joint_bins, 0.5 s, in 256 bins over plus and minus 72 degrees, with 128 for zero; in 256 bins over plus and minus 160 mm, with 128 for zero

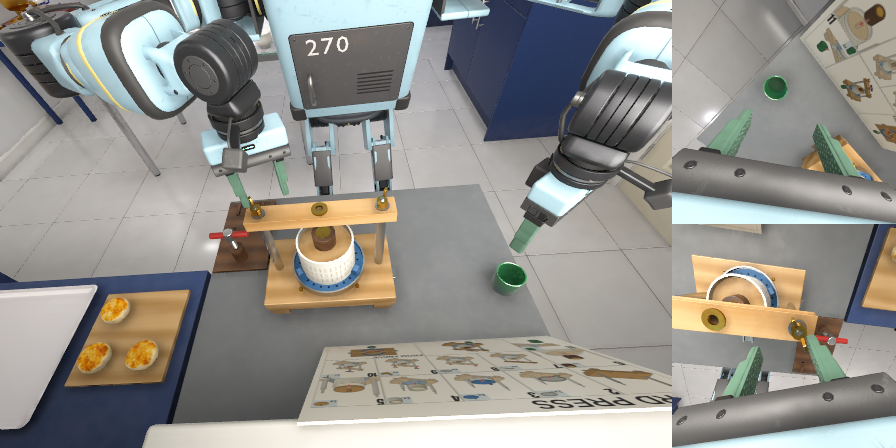R joints 111 43 -85 111 -90 94 51, 459 -183 989, 1 0 -100, 30 -95 1, 57. L joints 111 42 -95 89 -91 84 -101, 549 248 933, 0 0 -100, 53 -85 0, 78. Torso joints 445. Base. Camera 829 -61 1340, -63 -2 -77, 7 99 -8

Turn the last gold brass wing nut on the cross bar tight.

128 120 128 125 127 128 133 131 128 128 128 128 128 128 128 180 128 128 128 128
